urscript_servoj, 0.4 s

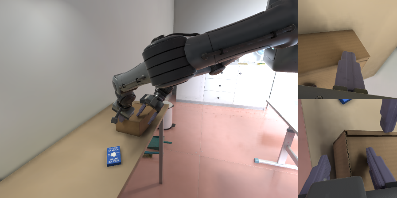R joints 48 18 -68 74 -37 -17 9, 578 76 82, 34 63 -69, 87 6 48, 63. L joints 71 34 -96 71 -34 -5 30, 667 147 94, 44 -38 -81, 89 7 45, 0. Torso joints 464. Base. Camera 203 738 478, 43 -83 -35, -89 -45 -2
servoj([0.8375, 0.3088, -1.1869, 1.2938, -0.6477, -0.2973, 0.1549]) # right
rq_move(84) # right
servoj([1.2452, 0.5877, -1.6702, 1.2411, -0.5987, -0.0857, 0.5303]) # left
rq_move(255) # left
set_torso([0.464])
set_base([0.000, 0.000, 0.0000])

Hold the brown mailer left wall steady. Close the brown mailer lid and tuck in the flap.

servoj([0.8629, 0.3435, -1.1815, 1.3895, -0.6951, -0.4171, 0.2105]) # right
rq_move(86) # right
servoj([1.2812, 0.5688, -1.6444, 1.2307, -0.7168, -0.1059, 0.6251]) # left
set_torso([0.463])
set_base([0.000, 0.000, -0.0001])
